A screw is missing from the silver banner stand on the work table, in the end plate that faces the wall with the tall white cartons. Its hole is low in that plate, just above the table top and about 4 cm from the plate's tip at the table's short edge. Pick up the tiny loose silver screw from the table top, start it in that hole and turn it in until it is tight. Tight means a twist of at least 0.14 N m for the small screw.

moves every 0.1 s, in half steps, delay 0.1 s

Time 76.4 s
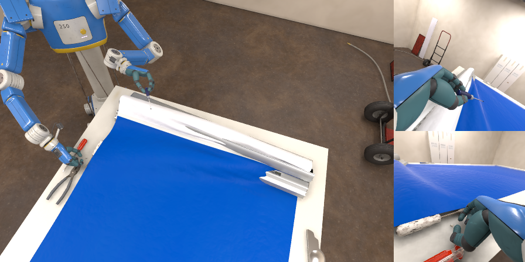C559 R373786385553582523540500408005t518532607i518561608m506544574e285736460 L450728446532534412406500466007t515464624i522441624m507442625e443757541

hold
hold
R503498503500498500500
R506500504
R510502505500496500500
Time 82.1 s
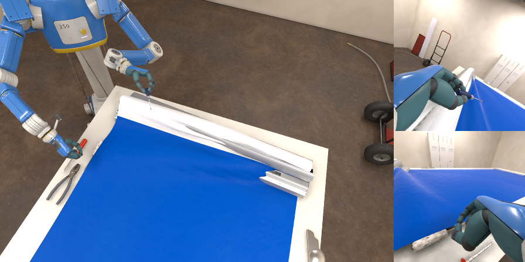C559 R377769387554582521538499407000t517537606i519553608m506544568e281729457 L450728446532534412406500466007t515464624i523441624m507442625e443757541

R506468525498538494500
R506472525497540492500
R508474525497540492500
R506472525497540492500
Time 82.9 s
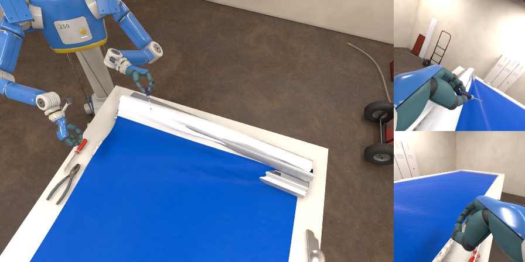C559 R380758394563577489489495401000t517537606i519553608m506544568e276734460 L450728446532534412406500466007t515464624i523441624m507442625e443757541

R508474525496540493500
R508472525497540492500
R508474525497540492500
R508474525497540492500
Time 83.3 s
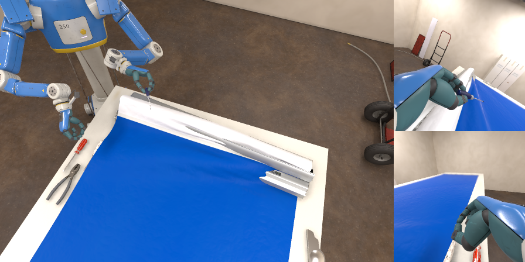C559 R381753398562573471463494407000t517537606i519553608m506544568e282737460 L450728446532534412406500466007t515464624i523441624m507442625e443757541

R510474524496538493500
R510472524496538495500
R510474524498540494500e564494501
R510474524498540494500e566490503 Lt502481492i498510496m499508496
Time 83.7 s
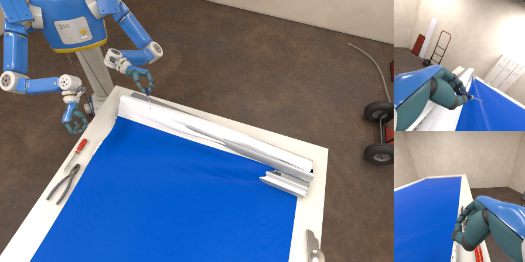C559 R383748401555569454440495420000t517537606i519553608m506544568e293739461 L450728446532534412406500466007t515464624i523441624m507442625e443757541

R510474522497540492500e567490505
R510474524496540493500e568492508
R510474522496540493500e569488510
R510474522496538495500e569484510
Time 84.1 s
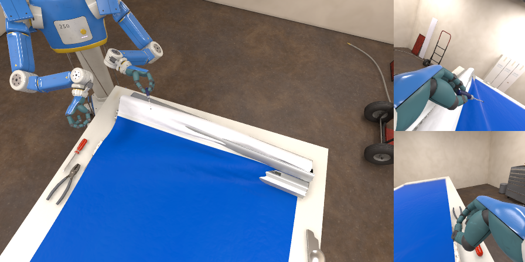C559 R384744405544566439421497439000t517537606i519553608m506544568e305738462 L450728446532534412406500466007t515464623i523441624m506442624e443757541

R509474520498534494500e565492518
R508476518498528494500e576534550
R503484514499522496500e569548559
R499494511499516498500e552536548
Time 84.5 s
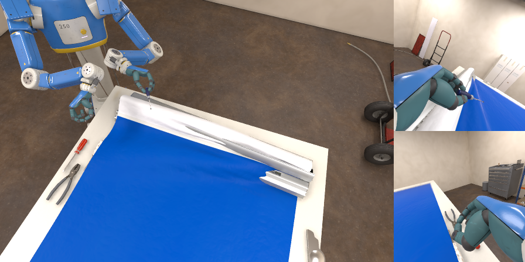C559 R386739408532563429409499458000t517537606i519553608m506544568e318737466 L450728446532534412406500466007t515464623i523441624m506442624e443757541

hold
R496496501499504498500
hold
hold
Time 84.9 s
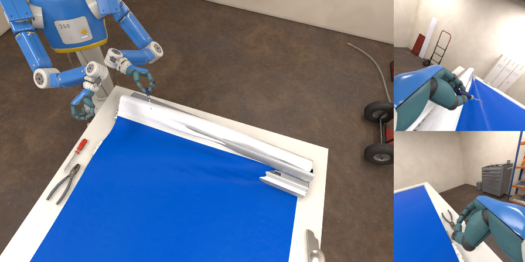C559 R386738409527563427406500465000t517537606i519553608m506544568e324742473 L450728446532534412406500466007t515464623i523441624m506442624e443757541

R496498501498500501500
hold
hold
R498496501 B500501499
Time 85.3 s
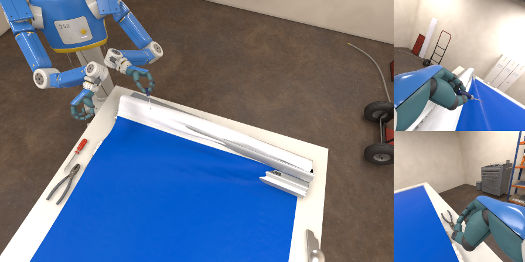C559 R386739409527563427406500466000t517537606i519553608m506544568e324742473 L450728446532534412406500466007t515464623i523441624m506442624e443757541

B498506496
B496514491
B494522485
B492530479
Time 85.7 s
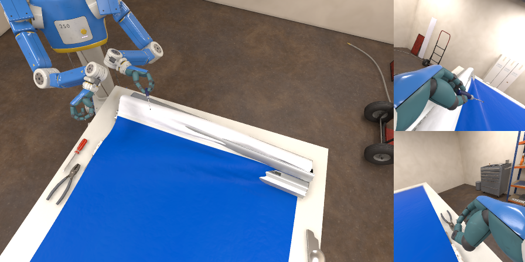C559 R385739409526563427406500467000t517537606i519553608m506544568e325742474 L449728445531534411406500467007t515464623i523441624m506442624e445757541

B490537474
B488544470
B487550466
B486557462
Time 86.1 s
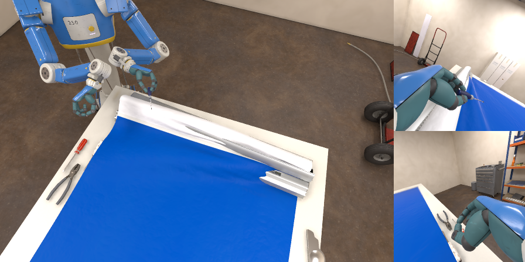C559 R387739415521563425404500473000t517537606i519553608m506544568e331742484 L453728446525534409404500473007t515464623i523441624m506442624e455757542

B485561458
B484564456
R503498503 B483568454
B483571452
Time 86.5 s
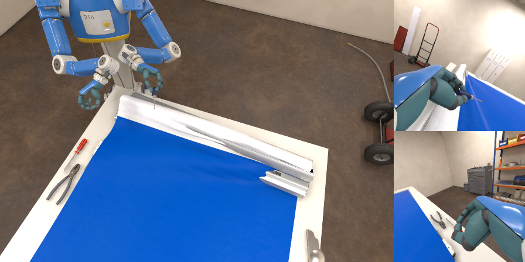C559 R389738424512563423401500485000t517537606i519553608m506544568e342742498 L459728447514534407401500485007t515464623i523441624m506442624e472757542

B482573450
B482573449
B482573450
B483572451
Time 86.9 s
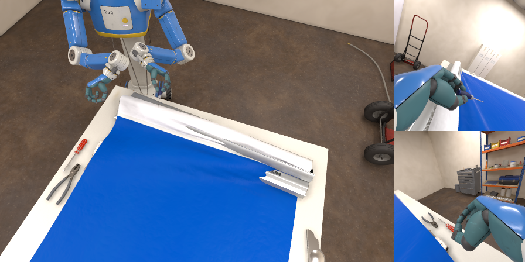C559 R394739434501563422400500499000t517537606i519553608m506544568e357742514 L466728447501534406400500499007t515464623i523441624m506442624e492757539

B483570452
Lt501482493 B484567454
B484563457
B485558460
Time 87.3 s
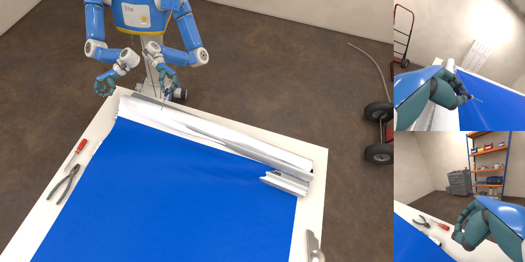C559 R400738443490563423401500513000t517537606i519553608m506544568e374742528 L474728446488534407401500513007t515464623i523441624m506442624e511757533

Lt500487496i499508497m500505498 B486553464
Lt500488496m500504498 B488547468
B490540472
Li499507498 B492533477
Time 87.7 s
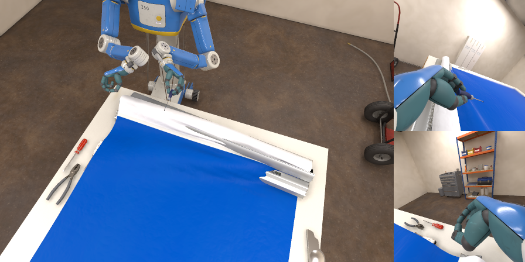C559 R406738449482563424403500523000t517537606i519553608m506544568e388742536 L479728445478534409403500524008t514464624i524441624m506442625e525757527

B493526482
B495518488
B497510493
B499504497
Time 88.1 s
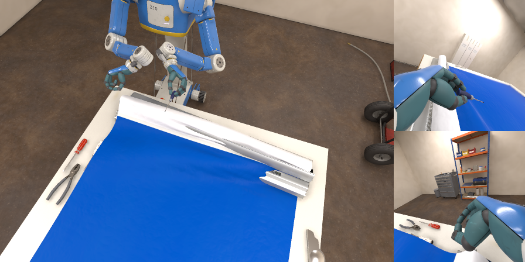C559 R408739452477563425404500529000t517537606i519553608m506544568e396742540 L481729443473534410404500529008t514464624i524441624m506441625e532757523

B499503499
B498507498
Lt502487496m499506498 B497511496
B496516495
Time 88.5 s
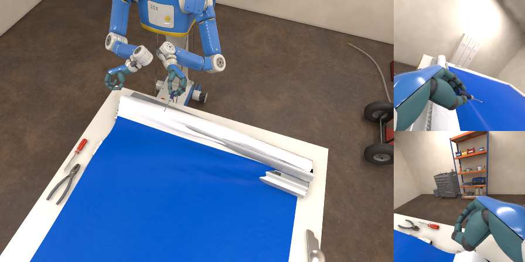C559 R407739452477563426404500529000t517537606i519553608m506544568e397742541 L480728443472534410404500530008t514464624i524441624m506441625e533757522

Lt502485495i498508497m500507498 B495520494
Li498509497 B494524492
Lt502484495m500507497 B493527491
B492531490
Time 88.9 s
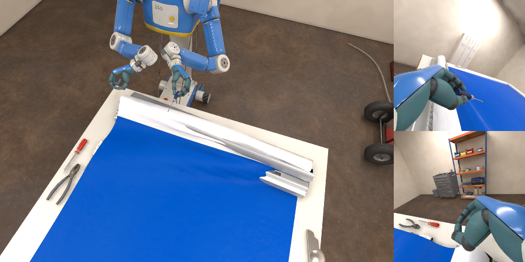C559 R413739453476563426405500531000t517537606i519553608m506544568e404742541 L486728443471534411405500531007t514464624i524441624m506442625e540757521

B491534489
B490537487
Lt502485495 B489541486
Lt502486495i498508497m500506497 B489545485
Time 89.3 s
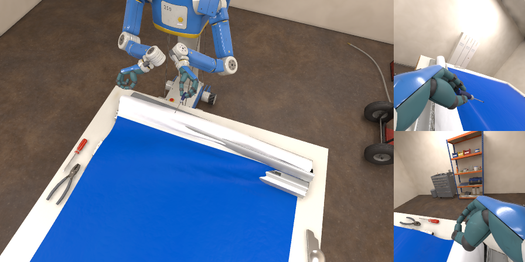C559 R422739454474563427406500534000t517537606i519553608m506544568e416742543 L495728441468534412406500534007t514464624i524442625m506442625e551757518

Lt502487495 B488549484
Lt502487496m500506498 B487552483
Li499508497 B486555482
Lt502485495 B485557481
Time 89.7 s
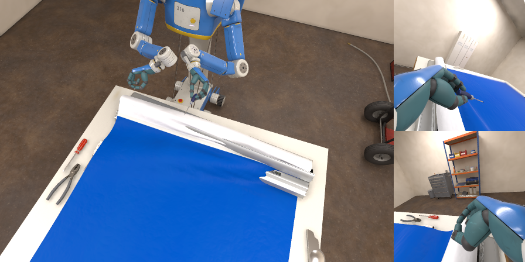C559 R435739455470563428408500538000t517537606i519553608m506544568e433742544 L507728439464534413408500538008t515464624i523441625m506442625e567757513

B485559480
B485562480
B484566479
Lt502486495 B483567478
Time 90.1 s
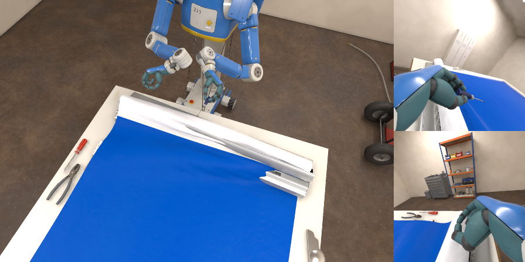C559 R452738456466563430410500543000t517537606i519553608m506544568e455742544 L522728436459534415410500544008t515464624i524442625m506442625e587757506

B483570477
B483571477
B482572476
B481574475
